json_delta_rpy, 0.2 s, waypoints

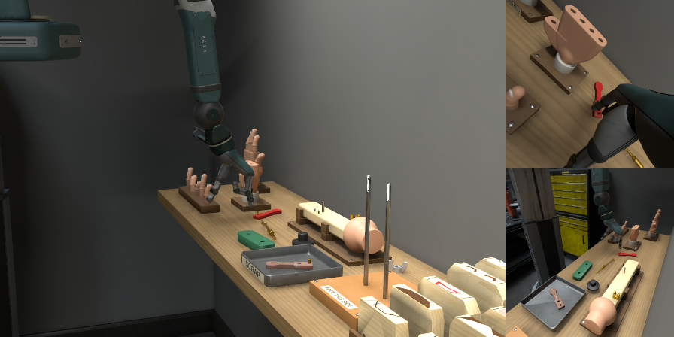R 507 169 49, -22 -7 -97, 92 31 -23, 71, tips 15 -12 123, 15 104 124, 7 44 74. Camera 500 -1537 458, 3 98 -19, 100 -4 0

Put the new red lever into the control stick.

{"arm": {"position": {"x": 1.0, "y": -0.9, "z": -18.1}, "rotation": {"roll": -0.1, "pitch": -0.2, "yaw": -0.1}, "thumb": {"thumb_x": -0.1, "thumb_y": -0.7, "thumb_z": -0.6}, "index": {"index_x": 0.0, "index_y": 1.8, "index_z": 0.0}, "middle": {"middle_x": 0.0, "middle_y": -0.1, "middle_z": -0.6}}}
